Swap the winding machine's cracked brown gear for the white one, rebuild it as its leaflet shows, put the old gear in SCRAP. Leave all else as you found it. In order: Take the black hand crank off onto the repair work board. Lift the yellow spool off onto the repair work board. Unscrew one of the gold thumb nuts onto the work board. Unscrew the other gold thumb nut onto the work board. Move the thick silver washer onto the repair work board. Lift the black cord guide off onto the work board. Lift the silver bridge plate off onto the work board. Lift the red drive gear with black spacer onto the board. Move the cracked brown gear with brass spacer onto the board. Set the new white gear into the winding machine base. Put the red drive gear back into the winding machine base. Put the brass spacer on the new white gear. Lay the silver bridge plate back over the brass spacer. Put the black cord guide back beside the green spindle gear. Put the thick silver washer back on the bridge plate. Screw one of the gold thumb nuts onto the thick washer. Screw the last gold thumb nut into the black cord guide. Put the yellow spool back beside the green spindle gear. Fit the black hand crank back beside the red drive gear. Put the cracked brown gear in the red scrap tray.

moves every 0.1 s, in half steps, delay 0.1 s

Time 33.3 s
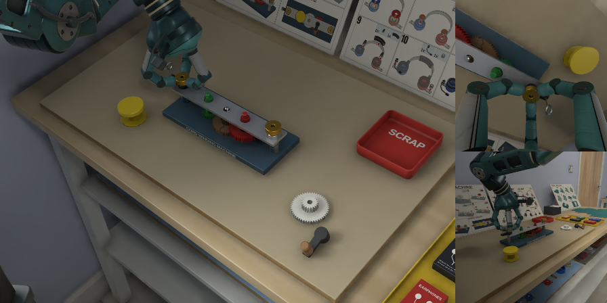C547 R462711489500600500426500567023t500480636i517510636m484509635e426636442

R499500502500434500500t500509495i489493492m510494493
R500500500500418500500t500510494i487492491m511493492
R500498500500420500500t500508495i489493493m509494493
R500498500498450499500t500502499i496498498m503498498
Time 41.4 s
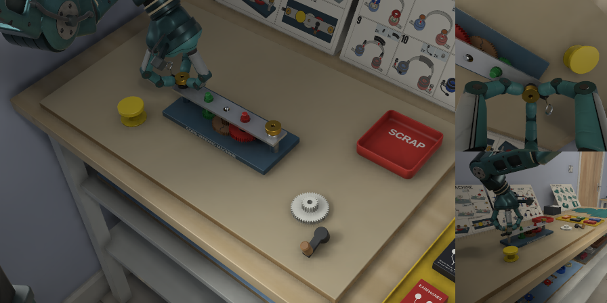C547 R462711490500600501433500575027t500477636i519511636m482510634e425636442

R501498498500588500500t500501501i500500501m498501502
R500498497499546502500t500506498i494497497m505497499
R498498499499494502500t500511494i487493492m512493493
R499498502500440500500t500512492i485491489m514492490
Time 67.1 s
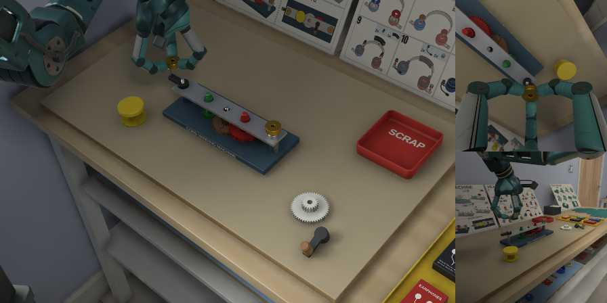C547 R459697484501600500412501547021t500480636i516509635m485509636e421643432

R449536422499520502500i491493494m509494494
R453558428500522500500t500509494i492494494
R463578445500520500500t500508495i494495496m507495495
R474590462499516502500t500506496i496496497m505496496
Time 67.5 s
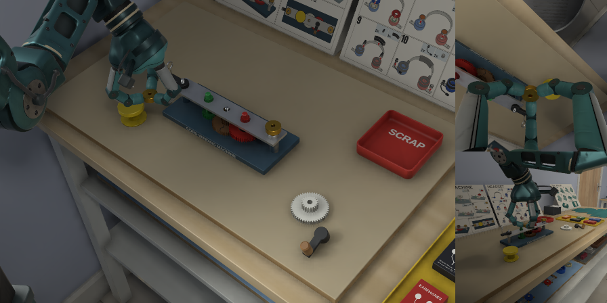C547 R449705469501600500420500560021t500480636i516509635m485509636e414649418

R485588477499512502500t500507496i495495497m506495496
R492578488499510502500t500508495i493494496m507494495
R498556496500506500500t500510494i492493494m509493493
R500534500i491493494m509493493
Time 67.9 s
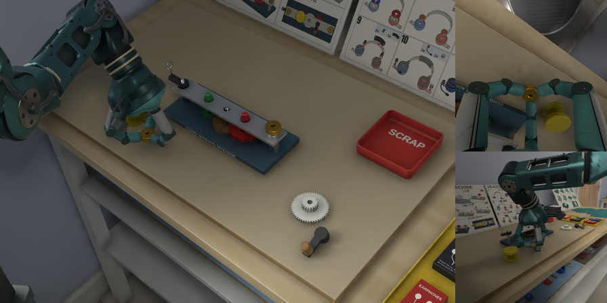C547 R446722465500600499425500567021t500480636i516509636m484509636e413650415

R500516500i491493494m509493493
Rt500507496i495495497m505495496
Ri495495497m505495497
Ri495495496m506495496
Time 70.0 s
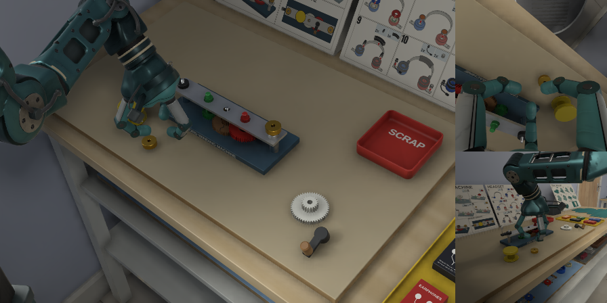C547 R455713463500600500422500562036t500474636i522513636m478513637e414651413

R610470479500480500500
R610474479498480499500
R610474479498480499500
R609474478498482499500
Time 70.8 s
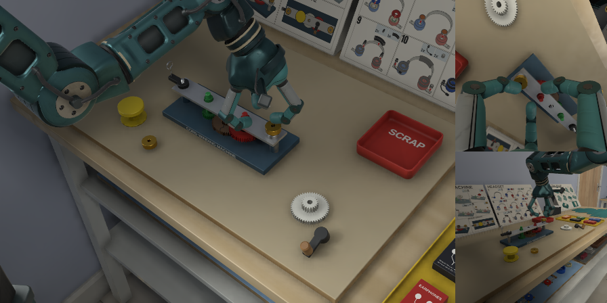C547 R499704454499600500408499540036t500474636i523513636m478513637e432646417

R515506497
hold
hold
hold
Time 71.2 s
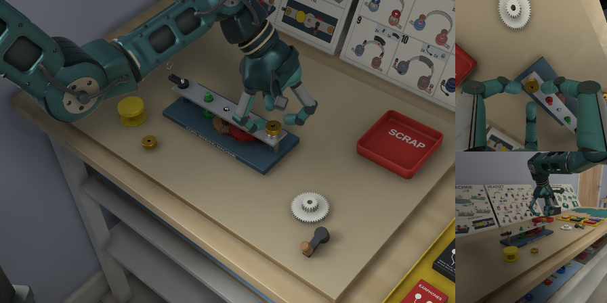C547 R502704453500600500408500538036t500474636i523513636m478513637e435645418

hold
R500516500
R497530500500498500500
R497532500
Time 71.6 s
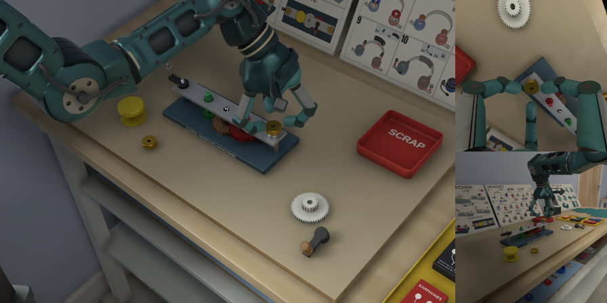C547 R502707453500600500408500538036t500474636i523513636m478513637e435645418

R497524500
R500514500
hold
hold
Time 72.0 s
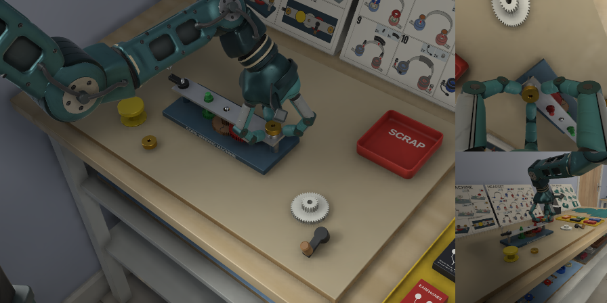C547 R502711453500600500407500537036t500474636i523513636m478513637e435645418

Rt500503500i498499500m503498500
Rt500505500i496498500m505497500
Rt500505500i496498500
Rt500504500i496498500m504498500
Rt500503500i496498500
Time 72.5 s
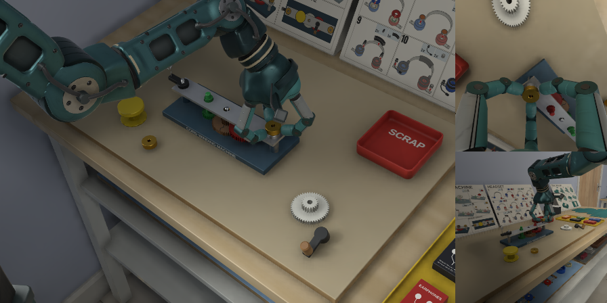C547 R502711453500600500407500537028t500478636i520511636m481511637e435645418

Rt500499499i498499499m502499498
Rt500502498i496498497m505497496
Rt500504496i493496494m508495494
Rt500505497i493496495
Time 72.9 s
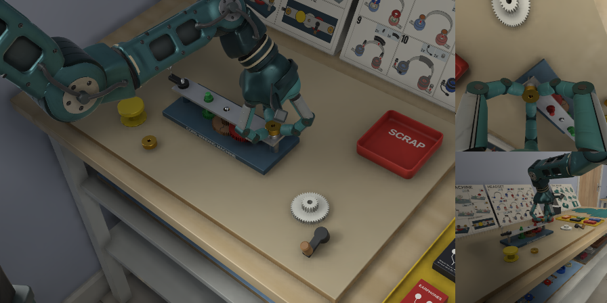C547 R502711453500600500407500537023t500479636i517510636m484509636e435645418

Rt500506497i493496496m508495496
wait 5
R501498498
R501496498
hold
hold
R501498498500456500500t500507497i492494495m509494494
R501498498499412502500t500508495i490493493m511493492
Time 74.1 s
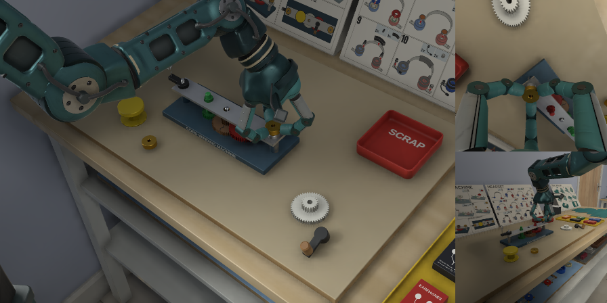C547 R502711453500600500407500537022t500480636i517510636m484509636e435645418

R500498497500396500500i489493493m511493492
R501498498500400500500t500507496i491494494m510494493
R503498500501432498500t500503498i496497497m504497497
Rt500499500i501500500m500500501
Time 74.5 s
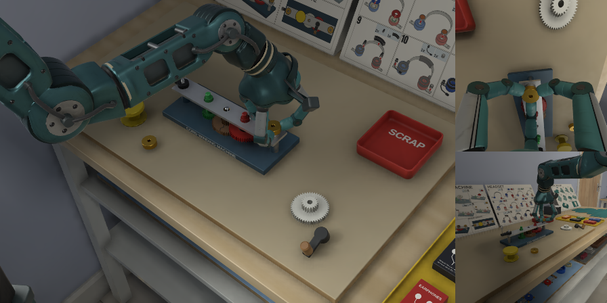C547 R502711453500600499404499472021t500480636i516509636m485509636e431648411

R502498501503522500500m499500500
R502498501502566501500t500498500i501501500m499501500
R502500501500594500500t500498499i502501499m499501499
R502500501500608500500t500498500m499501499
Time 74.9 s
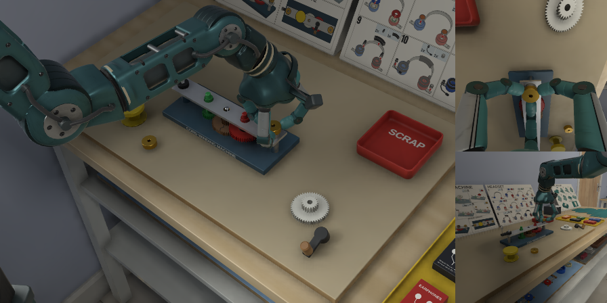C547 R502711453500600500402500481025t500478636i518510636m483510637e431648411

R502500501500614500500i501501500
R502500501500614500500
R500500500500614500500
R499500502499614502500t500501500
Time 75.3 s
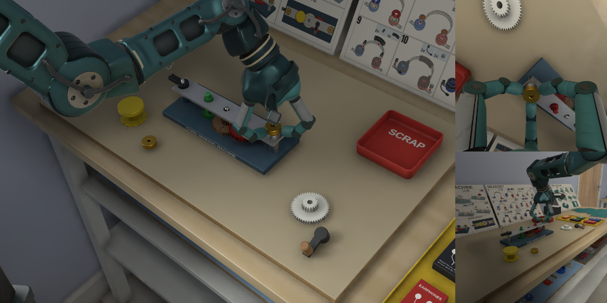C547 R502711453500600501418500557029t500476636i519511636m481511636e438643420

R499498502499612502500m498501500
R500498500499606502500i501500500
R500500500499592502500t500503501i498499501m502499501
R498498499500556500500t500502499i498499499m503498499
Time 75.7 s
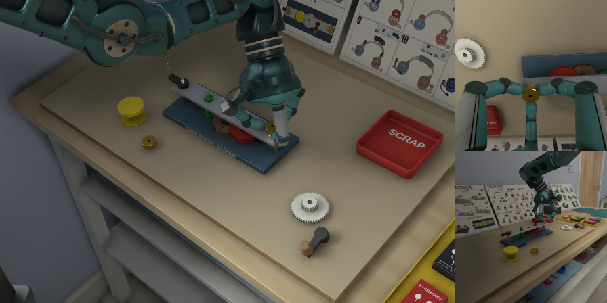C547 R502711453501600500484500599029t500477636i520511636m480511636e451631431

R498498499500510500500t500505497i493496496m508495495
R497500500502456501500t500510493i488493491m512493491
R499498502500416503500t500511493i486492490m513492490
R499498502500394500500t500508495i489494492m510494493
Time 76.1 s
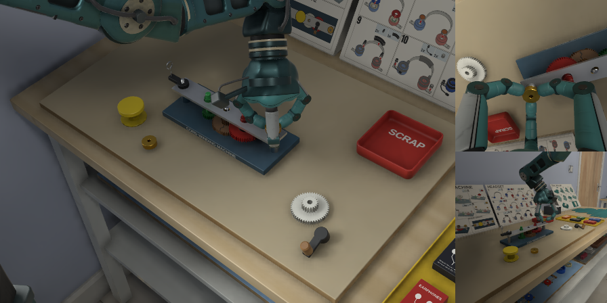C547 R502711453500600500495500600023t500480635i517510635m484509635e453628432

R497498500498388499500t500509495i487493491m512493492
R497498500498386499500t500510494i485491489m514492490
R498498499498384499500t500511493m515492489
R498498499501384498500
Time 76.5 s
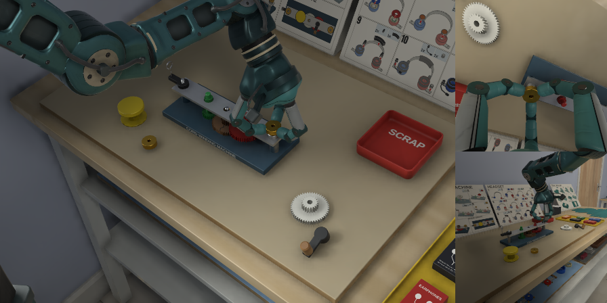C547 R502711453499600500427500568022t500480635i517510635m484509635e440641423

R498498499501384498500i484491488
R498498499501390498500
R498498499500396497500t500510494i485491489m514492490
R501498498500424497500t500505497i492496495m507496495
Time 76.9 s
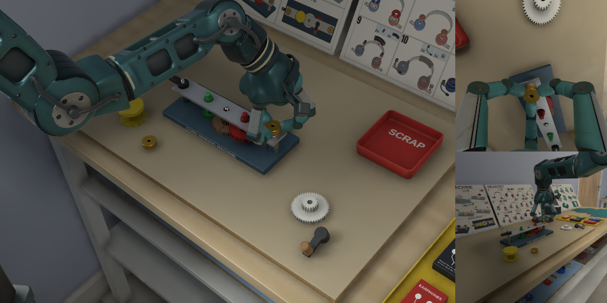C547 R502711453499600500400499493021t500481635i517510635m484509635e432647413

R501498498501464498500t500499500i499500500m501500500
R501498498501516498500i501500500m499500500
R500498500500564500500t500499500i501501500m499501500
R500500500500592500500t500499499i501501499m499501499
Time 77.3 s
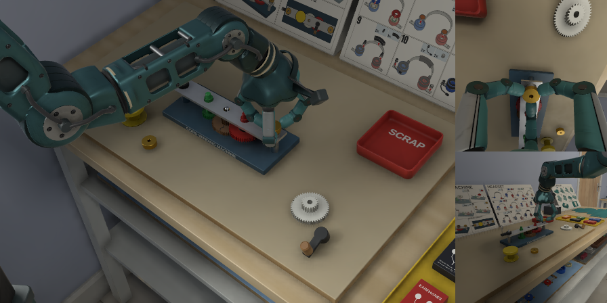C547 R502711453500600500406500466024t500479635i518510636m483510635e431648410

R499500502500606500500
R500498503501612498500
R503498503500614497500
R503500500500614500500
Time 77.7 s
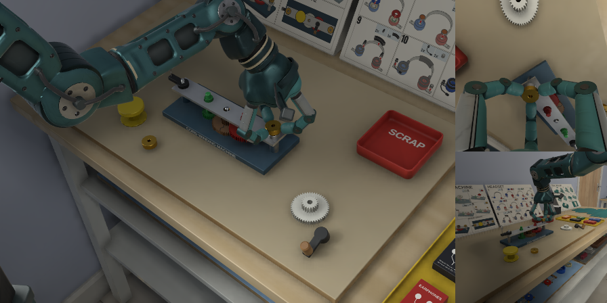C547 R502711453500600501407500537027t500477635i519511635m482510635e435645417

R502500501500616500500
R500500500499612502500
R500498500499606502500
R500498500500594500500t500499502i499500502m500500502
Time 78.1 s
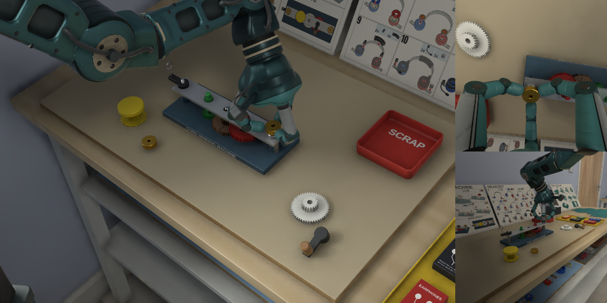C547 R502711453501600500464500593027t500478635i519511635m482510634e447635428

R500498500500560500500t500502501i498499500m501499500
R498498499500516503500t500508497i491495495m509495495
R500500500502458501500t500501500i499500500m501500500
R500500500500414500500t500504498i494496497m507496497
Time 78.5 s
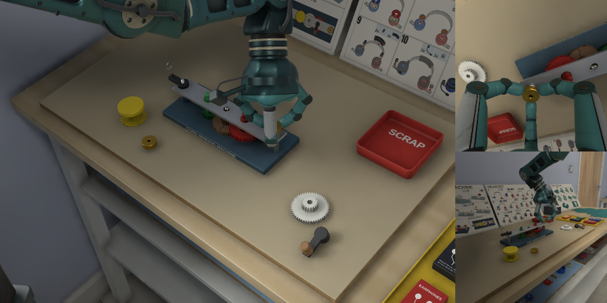C547 R502711453500600500507500600023t500480635i517510635m483510635e456625433

R498498499500392500500t500509495i487493492m512493492
R498500499500386500500t500511493i485491489m514492490
R500500500498386499500t500509494i487492490m512493491
R500500500500386497500t500507496i489494493m510494493
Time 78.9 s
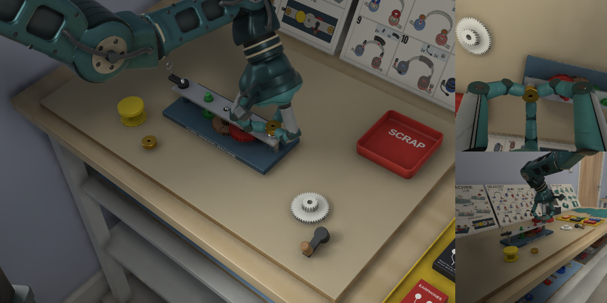C547 R502711453499600500442499581022t500480635i517510635m484509635e443638425

R500500500501384498500t500506497i491495494m509495495
R500500500501386498500t500505497i492495495m507496495
R500500500501392498500t500504497i493496495m506497496
R500500500501398498500t500503498i494497496m505497497
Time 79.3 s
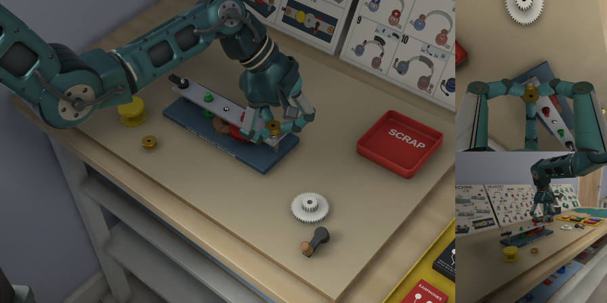C547 R502711453499600500401499512022t500480635i517510635m484509635e433646415

R503500500500424497500t500502499i497498498m502499498
Rt500501500i499500500m500500501
R502500501500516500500t500499500i501500500m499500500
R500500500499564502500t500498500i501501500m499501500
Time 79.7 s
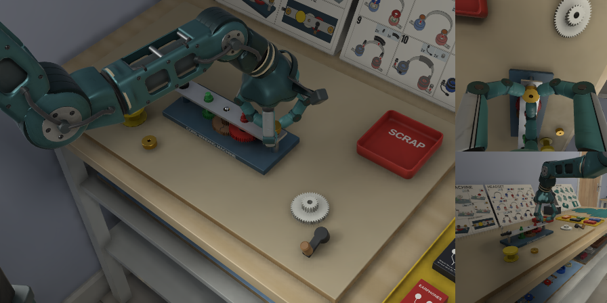C547 R502711453501600500408501460023t500480636i517510635m483510635e431648410

R500500500499594502500t500498500i502501500m498501500
R500500500500608500500
R502500501500612500500m499500500
R502500501498614499500
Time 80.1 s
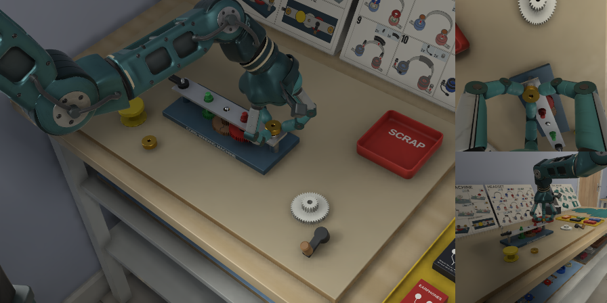C547 R502711453499600500401499517028t500477636i519511636m481511636e433646415

R500498500498616499500t500499500m499500500
R500498500500616500500
R502500501500612500500m499501501
R500500500499608502500t500500501i501500501
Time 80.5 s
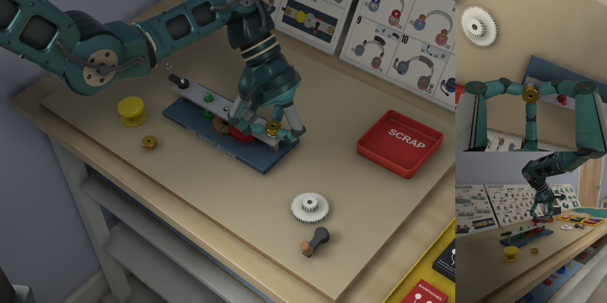C547 R502711453501600501446500584029t500477636i520511636m481511636e443638425

R498498499499596502500t500503501i498499501m502499501
R500496497499558502500t500502500i498499499m503498499
R501498498499510502500t500507496i491495494m509495494
R499500502502454501500t500511493i486492490m514492490
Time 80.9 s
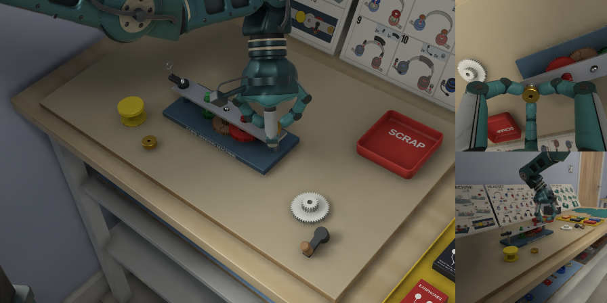C547 R502711453501600500507500600026t500478637i519511636m482511637e456626433

R499500502502412501500t500507495i490494493m509495493
R499498502500392500500
R499498502498386499500t500507496i490494493m510494494
R499498502498384499500i489494492m510494493
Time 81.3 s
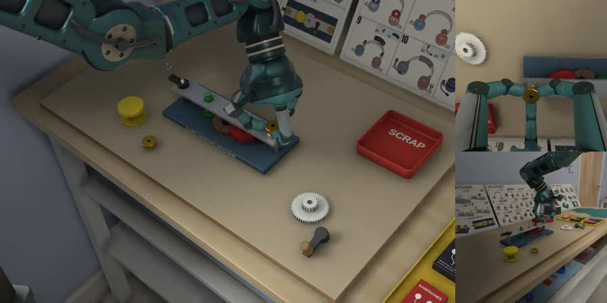C547 R502711453499600500458499591022t500480635i517510635m484509634e446635428

R497498500500384500500
R498498499501384498500i490494493m509495494
R498498499501386498500t500506497i491495494m508495495
R498498499501390498500
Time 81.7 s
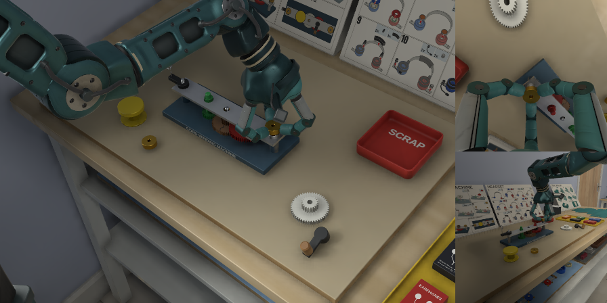C547 R502711453499600500405499530022t500480635i517510635m484509634e435645417

R498498499501396498500t500505497i492495495m507496496
R500498500500428497500i493496495
R500498500500468497500m506496496
R500498500501492498500t500504498i493496496m506497497
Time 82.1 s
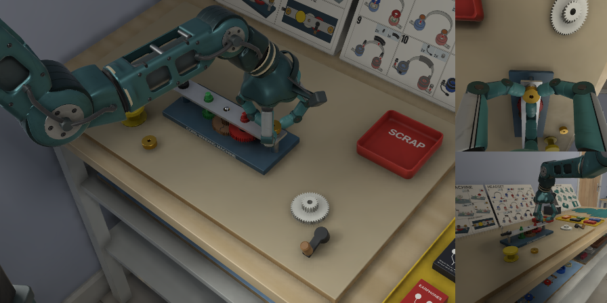C547 R502711453500600500407500463022t500480635i517510635m484509635e431648410

Rt500502499i496498497m503498498
Ri496498498
Rt500501499i498499499m501499499
R500498500500502500500t500500499i499500500m501500500
R500498500500530500500t500499500i501500500m499500500
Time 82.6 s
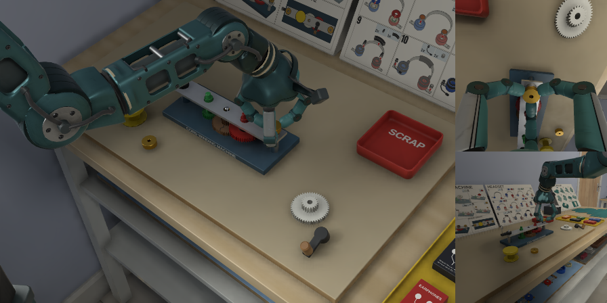C547 R502711453501600500409501459023t500480635i517510635m483510635e431648410

R500500500500568500500t500499500i501501500m499501500
R499500502500594500500t500499499
R499500502500606500500t500499499
R502500501500614500500t500499500m500500499
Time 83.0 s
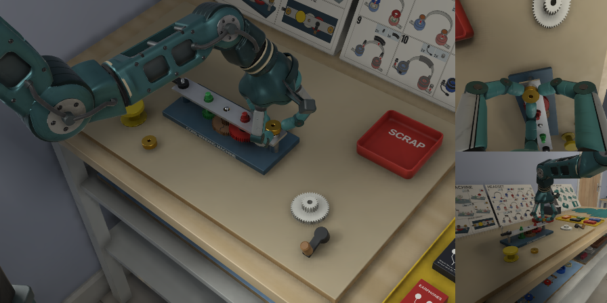C547 R502711453500600500400500499026t500478635i519511636m482510635e432647413

R502500501500616500500
R502498501500614500500
R502498501500614500500
R502500501500612500500
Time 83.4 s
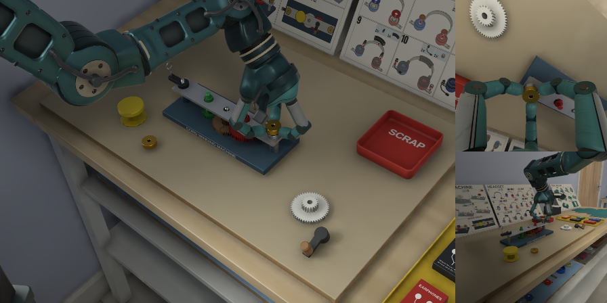C547 R502711453500600501431500573027t500477635i519511636m482511635e440641423

R500500500500608500500
R500498500499594502500t500503501i498499501m501499502
R500498500499554502500t500502500i497498499m502499500
R501498498502504501500t500507497i491495495m508495496
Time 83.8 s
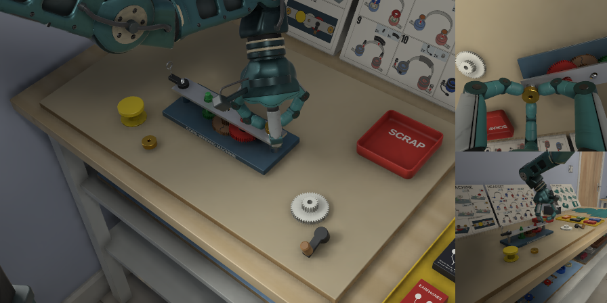C547 R502711453501600500501500600027t500478635i519511636m482511635e454627433

R498500499502448501500t500511493i485492489m514492490
R498500499500410500500t500512493i485491488m514492489
R497498500498392499500t500509494i487492490m512493491
R498498499500386500500t500507495i489494492m510494493
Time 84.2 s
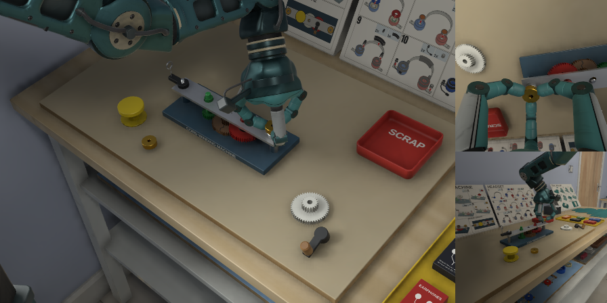C547 R502711453500600501475499597021t500481635i516509635m484509635e449633430

R498498499500384500500t500506497i491495494m508495495
R498498499498384499500t500505497i492495495m507496496
R498498499498384499500t500504498i493496496m505497497
R498500499500386500500t500503498i494497496m504497497
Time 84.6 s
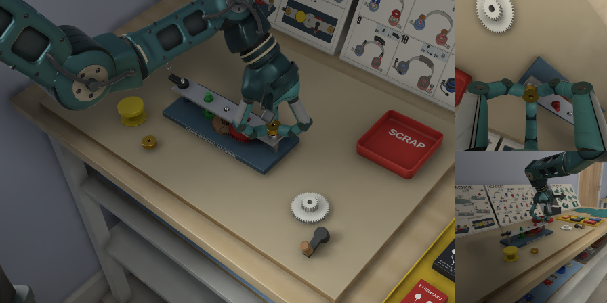C547 R502711453499600500412500548022t500480635i516509635m484509635e437644419

R501500498501392498500i495497497m503498498
R501500498501398498500t500502499i497498498m502499499
R503498500501432498500t500501499i498499499m501499499
Rt500499500i500500499m501500500
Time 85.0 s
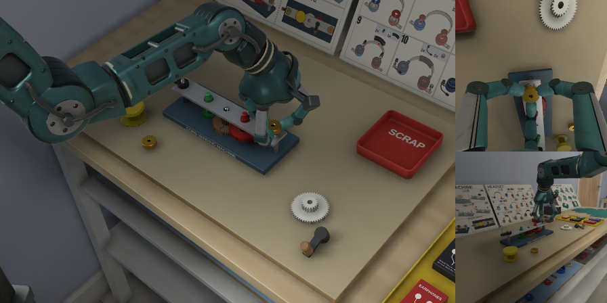C547 R502710453500600499404499472022t500480635i517510636m483510635e431648411

R502500501503526500500i501500500m499500500
R500500500503570500500t500498500i501501500
R500500500500598500500t500498500i501501500m499501500
R502500501500608500500
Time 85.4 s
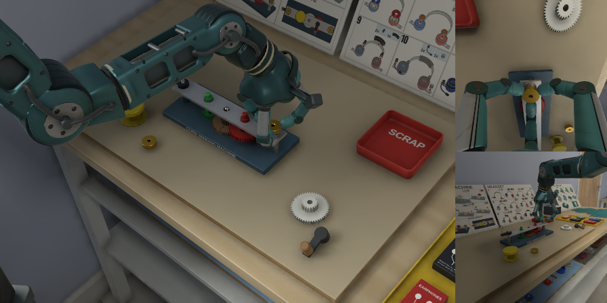C547 R502710453500600500401500483026t500478635i518510636m482510635e431648411

R502498504501612498500
R500500503500614500500
R502500501500616500500
R502498501500616500500i501501500
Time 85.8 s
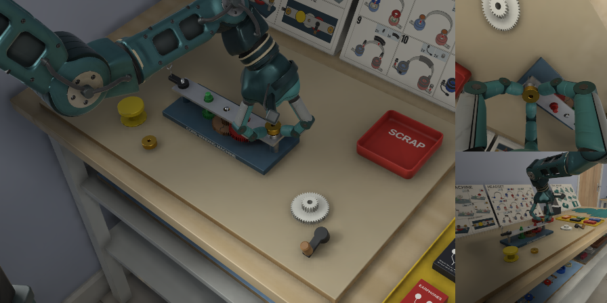C547 R502711453500600501419500558028t500477635i519511636m481511636e438643420

R500498500499612502500m499500500
R500500500499608502500
R500500500499588502500t500501501m499500501
R500498500500548500500t500503499i496498498m504498498
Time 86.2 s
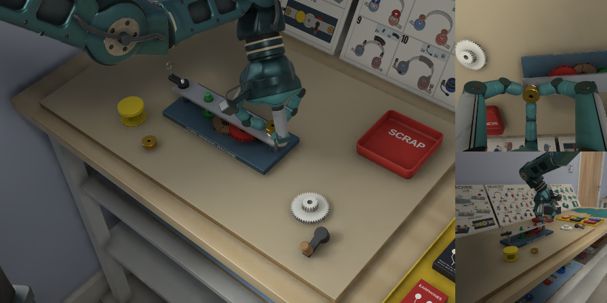C547 R502711453501600500487500599029t500477635i520511636m481511636e451630431

R498498499502500501500t500501501i500500501m500500501
R497500500502448501500t500501500i498499500m502499500
R499498502500410500500t500505498i494496496m505497497
R499500502500394500500t500507496i491495494m508495494
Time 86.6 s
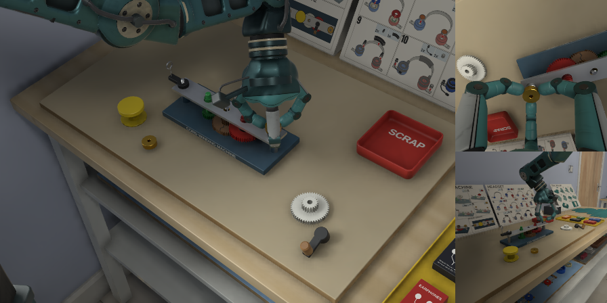C547 R502710453500600501492499600027t500478636i519511636m482510636e453629431

R498500499500388500500t500507496i491495494m509495494
R498500499498386499500t500507496i491495494m509495494
R498500499498384499500i490494493m510494493
R498500499500384500500t500508495i489494493m511494493
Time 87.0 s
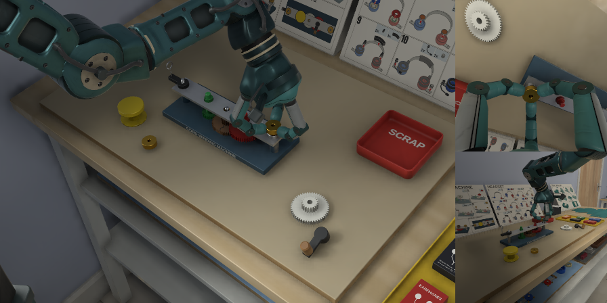C547 R502711453499600500424500565022t500480635i517510635m484509635e439642422

R498500499501386498500
R498500499501392498500i490494493m510494493
R500500500501400498500t500506497i492495495m508495495
R500498500503432500500t500502499i496498498m504498498
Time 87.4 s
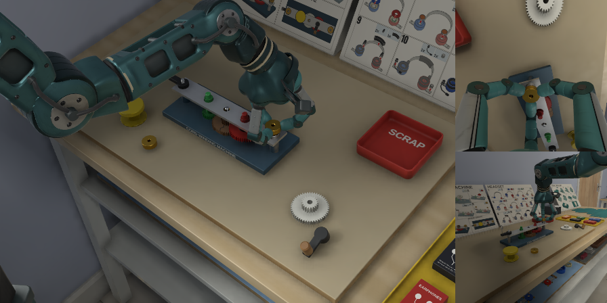C547 R502710453500600499401500489022t500480635i517510635m484509635e432647412

R500498500503474500500t500499500i500500501m500500501
R500500500502526501500t500499500i501501500m499501500
R500500500500570500500t500498499i502501499m498501499
R500500500500598500500i501501499
